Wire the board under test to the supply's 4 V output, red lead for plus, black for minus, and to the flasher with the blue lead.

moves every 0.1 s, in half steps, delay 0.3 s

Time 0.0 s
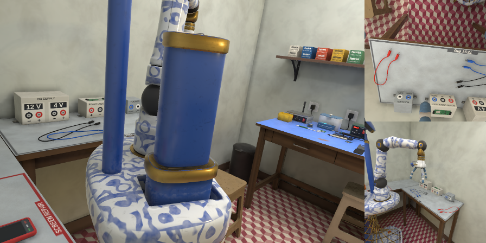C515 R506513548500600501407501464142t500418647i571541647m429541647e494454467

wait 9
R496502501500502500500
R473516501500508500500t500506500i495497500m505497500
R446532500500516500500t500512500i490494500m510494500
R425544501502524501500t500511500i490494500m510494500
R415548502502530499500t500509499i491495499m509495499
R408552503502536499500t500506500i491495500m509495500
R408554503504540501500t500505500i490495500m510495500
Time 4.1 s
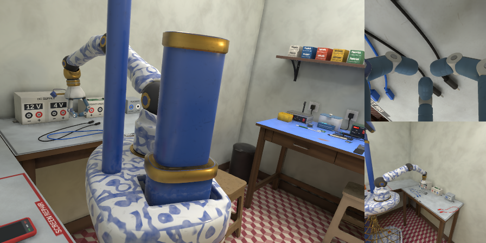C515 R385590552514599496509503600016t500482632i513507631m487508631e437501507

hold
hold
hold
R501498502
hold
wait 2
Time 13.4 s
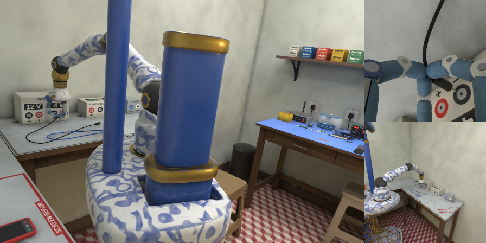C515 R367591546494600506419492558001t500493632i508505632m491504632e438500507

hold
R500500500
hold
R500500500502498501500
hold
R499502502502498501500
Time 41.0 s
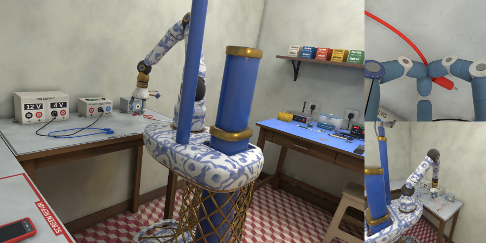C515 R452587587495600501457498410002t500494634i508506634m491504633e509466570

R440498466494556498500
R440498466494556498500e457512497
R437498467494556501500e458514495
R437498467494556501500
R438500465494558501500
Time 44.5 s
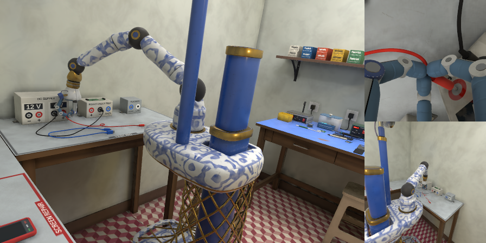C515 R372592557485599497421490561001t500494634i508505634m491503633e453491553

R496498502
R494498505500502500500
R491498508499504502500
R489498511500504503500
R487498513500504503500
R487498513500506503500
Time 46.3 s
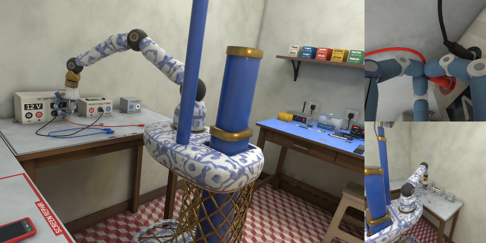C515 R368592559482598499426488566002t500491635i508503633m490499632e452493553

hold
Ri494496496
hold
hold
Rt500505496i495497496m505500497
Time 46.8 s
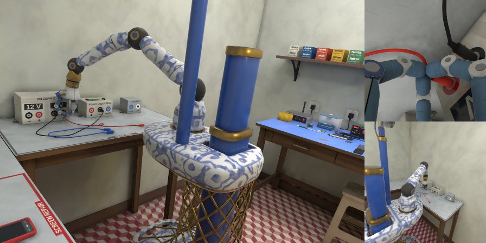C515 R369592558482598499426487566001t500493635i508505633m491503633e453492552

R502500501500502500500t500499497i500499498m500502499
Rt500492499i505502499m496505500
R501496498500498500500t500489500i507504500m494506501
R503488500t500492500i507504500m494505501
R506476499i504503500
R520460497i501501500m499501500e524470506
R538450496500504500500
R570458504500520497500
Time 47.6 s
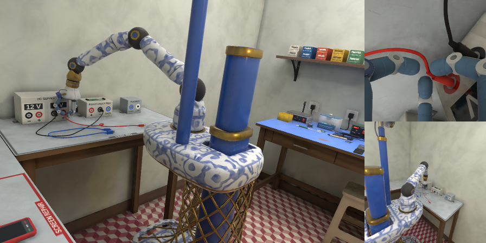C515 R370591558482598499426487566017t500483633i514508633m486508633e453491552

R593474511499538494500
R593488516499552494500
R585496520499560492500
R577500521499562492500
R571502522496562492500
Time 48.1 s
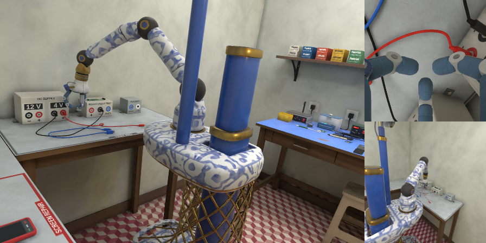C515 R383581559483598501436488576019t500483633i515509633m485509633e464478551

R567504521496562492500
R565504520496562492500
R563506520498562493500
R563506520496562495500
R563508520494562495500
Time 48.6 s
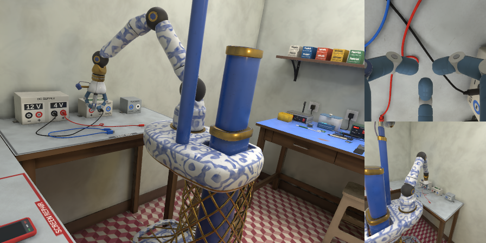C515 R403581565490599506484493599019t500483633i515509633m485509633e472469545

R566512523494560495500
R567516524494560495500
R572522525495560496500
R572530525494556498500
R567540524496550499500
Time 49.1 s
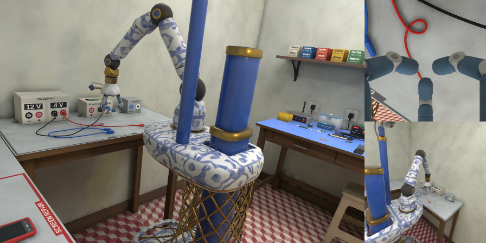C515 R420583570497600505539497592019t500483633i515509633m485509633e477465543

R551546519497534498500
R530544510498516499500
R512528504
hold
hold
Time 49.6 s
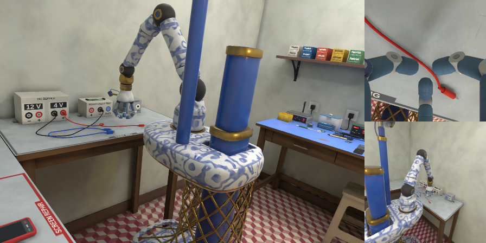C515 R437592576500600500576500565019t500483633i515509633m485509633e479466547

hold
R524500498500498500500
R546502495500496500500
R559504495500494500500
R556508496500494500500
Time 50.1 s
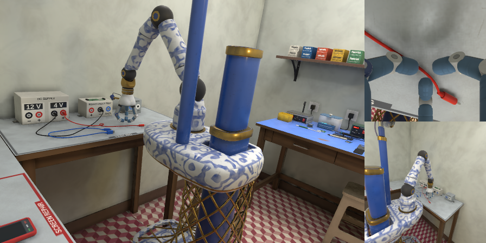C515 R439596577500600500577500564019t500483633i515509633m485509633e477467548

R545514497500496500500
R532520497
R517522498
R506520499
R502512501
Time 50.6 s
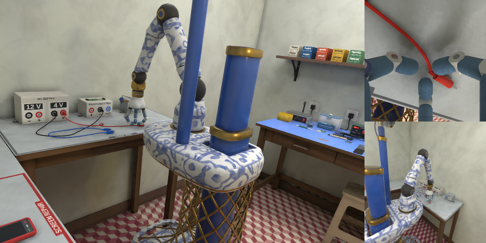C515 R452598576499600500575500567019t500483633i515509633m485509633e483464549

hold
hold
Rt500503500i498499500m502499500
R500502500500502500500t500505500i496498500m504498500
hold
Rt500504501i496498501m504498501
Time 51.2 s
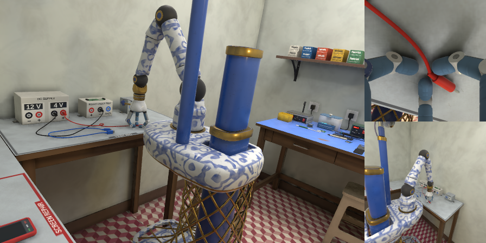C515 R454602576500600500575500567019t500483632i515509632m485509632e481466551

Rt500504501i496498501m504498501
Rt500504500m504498500
Rt500505500i496497500m500499500
Rt500505500i500500499m499500500
Rt500505500
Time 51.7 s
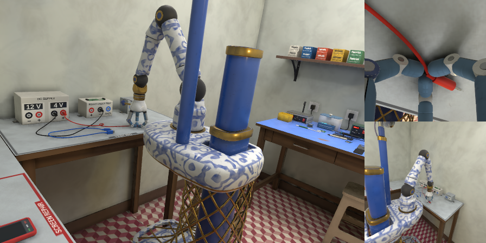C515 R454602576500600500575500566007t500489633i511506633m490506633e481466551

Rt500501499i498498499m503499499
Rt500502498i494496497m506497497
Rt500504496i491494494m509495494
Rt500506496i491494494m509495494
R500498500
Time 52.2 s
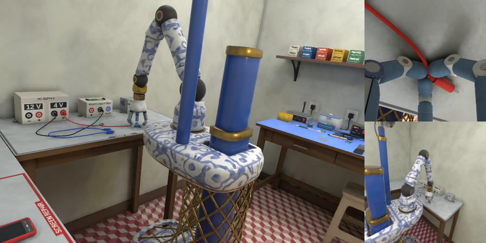C515 R454602576499600500575500566004t500493633i510507633m490506633e481466551

R500492500
R498484499t500504497i493495495m507497496
R488474499t500502498i495497497m505499497
R473466499t500502499i496497498m504499498
R460458497
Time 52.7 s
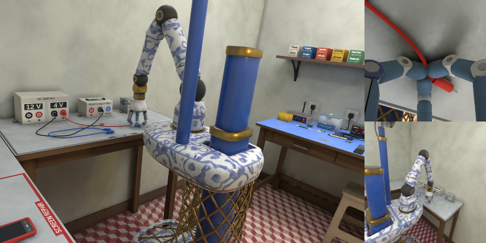C515 R454601576500600500575500566002t500494632i509506632m491504632e482465551

R458458495
R472472496
R490490500
hold
hold
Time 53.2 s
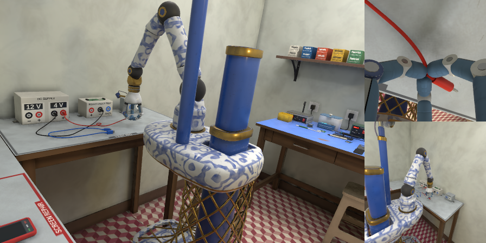C515 R446591575500600500575500566003t500493633i509506633m491504632e484463545

R476494499500478500500
R451488498500458500500e490508510
R445486496501448498500e487510510
R452490496501448498500t500503497i494497496m505498497
R457492497500448500500t500504497i494496496m506498496
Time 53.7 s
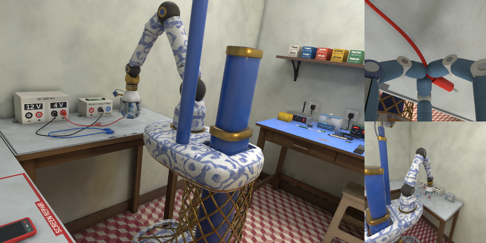C515 R442590575500600500568500573003t500493633i509506633m491504632e484463545

R460494499500448500500i493496495m507498496
R463496499502448501500t500505496i492495494m508497495
R464496498502448501500t500506496
R463498499502448501500i491495494m509497495
R463498502500448500500
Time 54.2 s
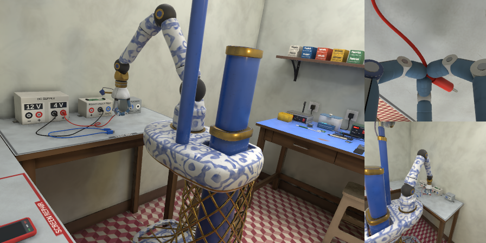C515 R430587574501600501527498596002t500493632i509505633m491504632e480465548

R464500500500448500500
R464500500502448501500i491494494
R463500502502448501500
R462502504500448503500
R460504507500448503500
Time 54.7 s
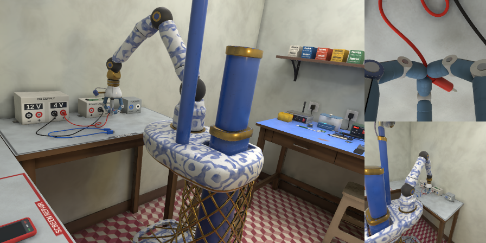C515 R421587574500600503480497598001t500494632i509506633m491504632e477468551

R458506508502448501500
R453508512502448501500
R451510518500450503500
R454514523500464503500
R459516524502480501500
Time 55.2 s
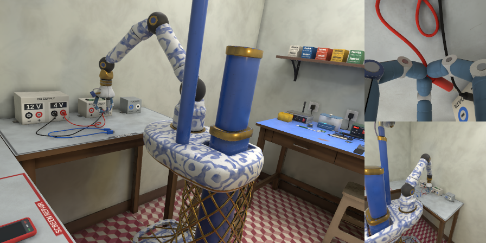C515 R410588575498600503437496577001t500494632i509505633m491504632e472473555

R475510516
hold
Rt500506496
R500500500
hold
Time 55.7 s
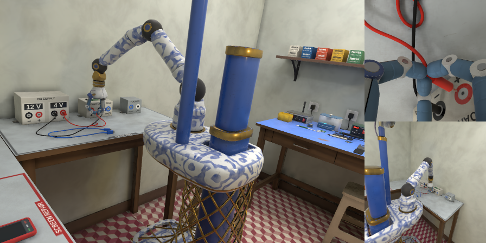C515 R401591580497600503421496561001t500494632i509505633m491504632e466481561

R498500503500498500500m509496494
R490500507500496500500
R487502510500496500500
R491502508
R496502505
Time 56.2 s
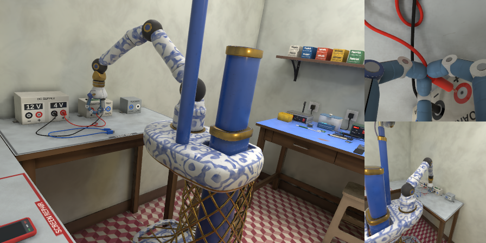C515 R400591581497600504421495561001t500494632i508506633m491503632e466481561

R500502503
R500502503
R500502503
R498502503
R496500505
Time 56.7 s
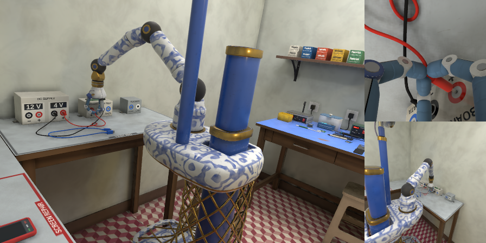C515 R398592582497600503420495559001t500494632i508505633m491503632e465483562

R496498505
hold
hold
R495500506500502503500
R490498510502504504500
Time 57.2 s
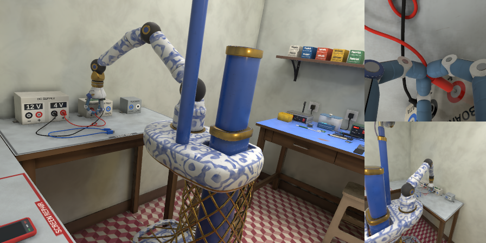C515 R398592583497600503420496560001t500494633i509505633m491503632e465484563

R489498511504504505500
R489498511502504504500
R489498514502506504500
R488500516504506505500
R485500516504506505500
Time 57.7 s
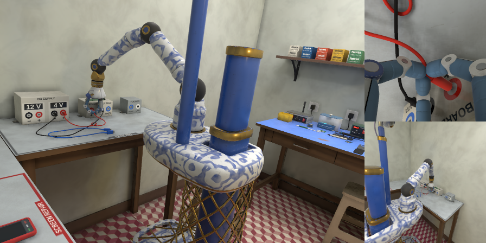C515 R397592584495600505421493561001t500493633i509504633m491502632e465484562

R485498516504504505500m508500495
R489500514
R490500513
hold
hold
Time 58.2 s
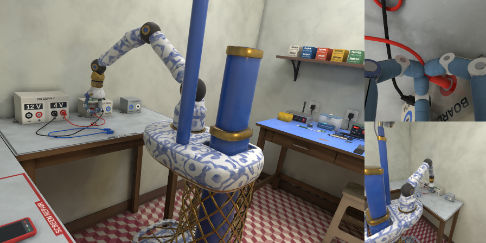C515 R395592586492599507424489564002t500491633i509502633m492500631e464484562

R496500505
R502500501
R504500498500502500500
R504500498
R503500500
hold
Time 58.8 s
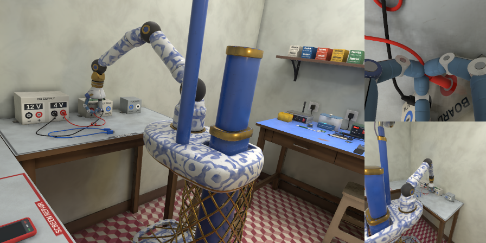C515 R395592586491599508424488564001t500492633i509502633m492500631e465483562

Rt500507495i490496493
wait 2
Rt500503496i494498495m505500497
R500500500500502500500t500495499i501502498m498504500
R500498500t500490500i506505500m494506501
R500496500500498500500t500489500i506505500m493507501
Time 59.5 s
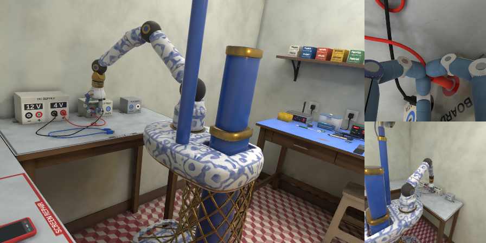C515 R396592585491599508425488565001t500493633i509504633m492502631e465482561

R501488498t500492500i505504500m494505501
R504476495500500500500t500497500i502502500m497502501
R511458486500506500500
R517448475500514497500t500501500
R516458462499534494500e512472469
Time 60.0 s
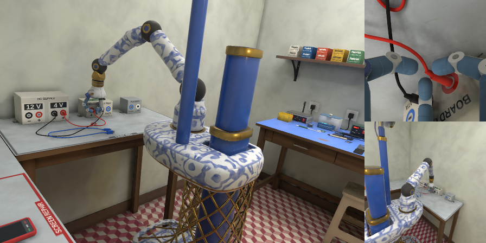C515 R396591585491599508424488564020t500482632i515509632m485509632e465482561

R514476455502552491500e496484462
R511490453500562490500i500499500
R507496455499564489500
R503500460499564489500
R501502463497562490500
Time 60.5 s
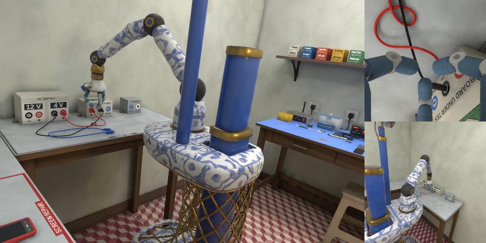C515 R399581578496599509441490580020t500482632i515509632m484509633e468475554

R502502464496562492500
R504502465495564491500
R502506464493564492500
R501508466493564492500
R502508468492564494500
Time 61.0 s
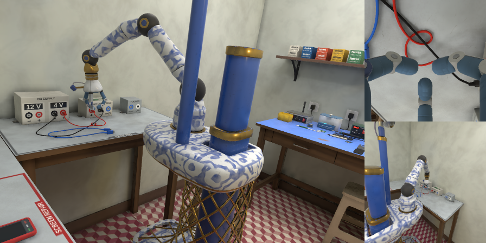C515 R401581566510599505499496600020t500482632i515509632m484509633e463477546

R502510468492564494500
R501514466492562497500
R502518464491564498500
R504526465491564498500
R502532468491560498500
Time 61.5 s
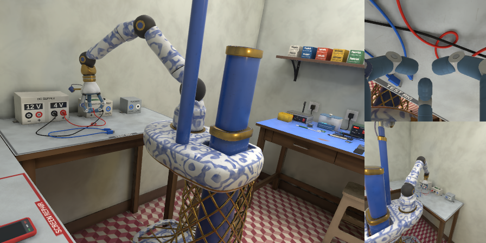C515 R401583558514599492550500587020t500482632i515509632m484509633e460479544

R502542474493548500500
R502544484494534501500
R500530493497518500500
hold
hold
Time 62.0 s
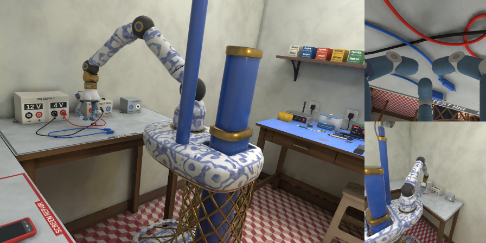C515 R402592548507597478588504547020t500482632i515508632m484509633e459480543

hold
R524500496500496500500
R546502490500494500500
R558504487500492500500
R558506487501492498500
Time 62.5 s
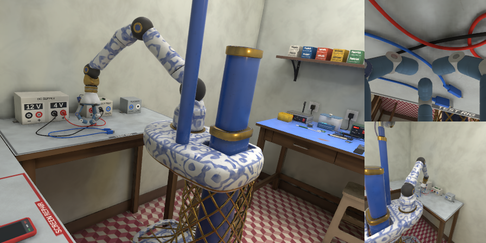C515 R402595547506597477591505542020t500482632i515508632m484509633e458481543

R546514490
R533520493
R516522495
R506520499
R500512500
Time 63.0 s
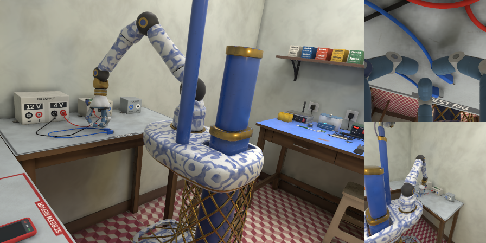C515 R415597545507597478588504547020t500482632i515508632m484509633e463476542

hold
hold
R500502500t500505500i497498501m505497500
R503502500
R503502500500502500500i497498501m505497500
Rt500504500i496498501m505497500
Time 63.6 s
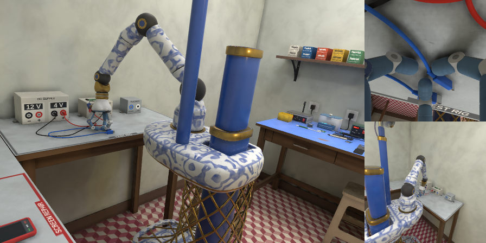C515 R417601544507597478588504547019t500482632i515508632m484509633e462477543

Rt500504500m505497499
Rt500504500i496498500m505497499
Rt500505500i500501500m501500499
Rt500505500
Rt500505500
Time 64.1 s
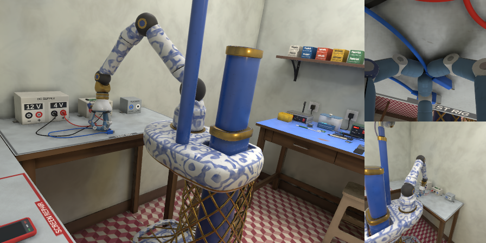C515 R417601544507597478589504546006t500489632i510505632m491505633e462477543

Rt500506499
Rt500506499
Rt500502498i498498499m504498498
R500500500t500504496i494496496m507495495
R500496500t500506495i492494495m509494494e502500507
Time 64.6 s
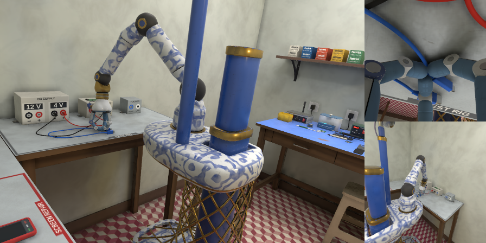C515 R417601544507597478589504546003t500495634i510506632m491506633e462477543

R500490500t500507495m509494494
R500484503t500505496i494496496m506497496
R505474514t500503498i496497498m504498498
R506466528t500504497
R511458539t500504497
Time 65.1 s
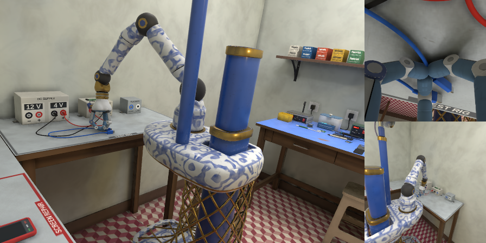C515 R417600544507597478589504546000t500496633i509506632m492504632e463476544

R509456540m505498497
R506472528
hold
hold
hold
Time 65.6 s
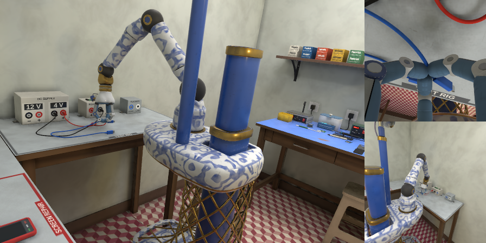C515 R419591551507597478589504546001t500495634i510506633m492504633e468472545

hold
R504494518512482504500
R508490536525464510500
R508488542532456517500
R508492536531454519500t500505496i495497496m506497496
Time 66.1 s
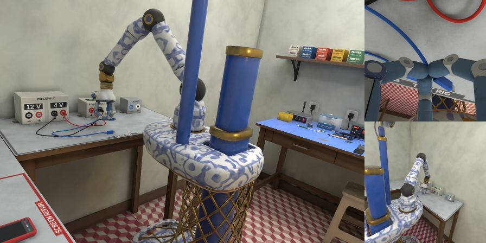C515 R419590553507597478589504546001t500495634i510506633m492504633e469472545

R507492533530454520500i494496496
R507494530529456522500i495497496
R508496529526456525500t500504497i496497497m505498497
R508498526524456528500
R506498528521456529500
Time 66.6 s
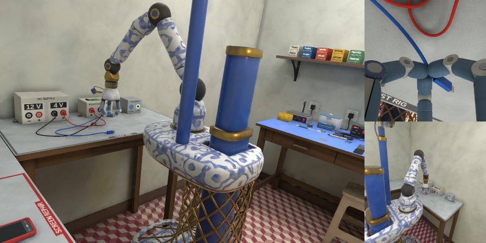C515 R420587564494600506562499578001t500495634i510506633m492504633e475466540

R506498528518456529500
R506498528516458532500
R506500528514456534500t500505496i495496496m506497496
R505500529510456536500t500506496i494496496
R502500530506456535500t500506495i493495495m508496495e552522603
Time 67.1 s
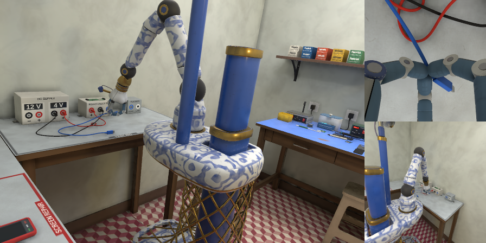C515 R421587571465592517528493596001t500495634i510506633m492504633e484461541

R501498528502456537500t500507495i492495495m508496494e554532607
R502500527499456537500t500507494i491494494m509496493
R501500531498456539500
R499502534495456539500
R496502538492456537500
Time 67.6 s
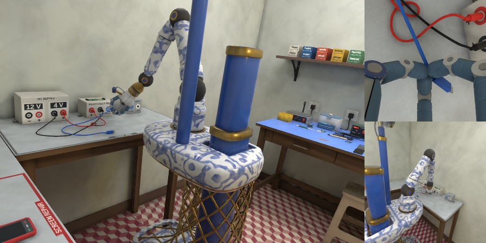C515 R422587578437577506495488599000t500495634i509506632m492503633e496465563

R497504540489456537500
R498508542486456535500
R497512540486456532500
R493512542484454531500
R487514546482456529500m509496494
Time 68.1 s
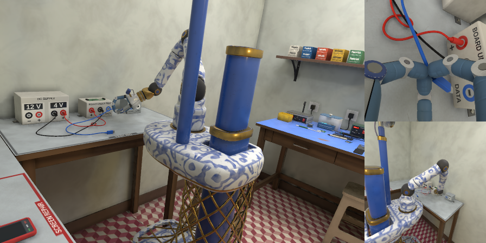C515 R421586587418549470458485589000t500495633i509506632m492503632e511483590

R482518547484468521500
R477518543490482513500
R483510525495492506500
hold
hold
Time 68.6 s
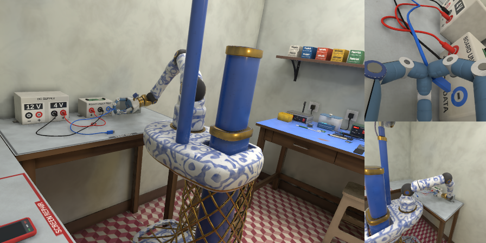C515 R418590597427525437432484572000t500495634i509506632m492503632e505508603

R499498502502502501500
hold
hold
R497502500501500506500
R495506504503500510500
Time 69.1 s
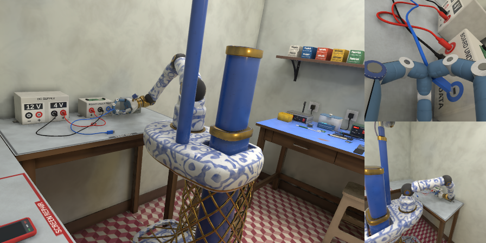C515 R417591599428523435431483571000t500495634i509506632m492503632e502514605

R492508504503498512500
R492506504503498510500
R494504501502500507500
hold
hold
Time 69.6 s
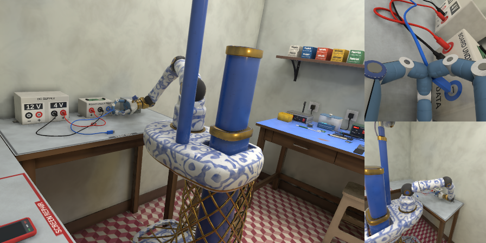C515 R416592600427519435432477570000t500495634i509506632m492503632e502517606

hold
R500498500498498499500
R497498500500498497500
hold
R494502501
R494502501
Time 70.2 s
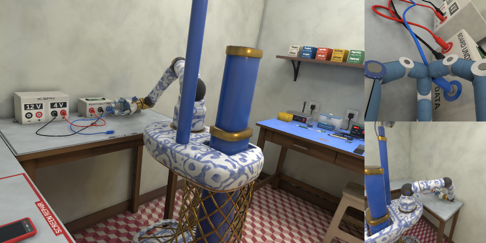C515 R415592600426518435432476570000t500495634i509506632m492503632e502519606

R494502501
R496502502
R495502504
R494502505t500508494
R494500505
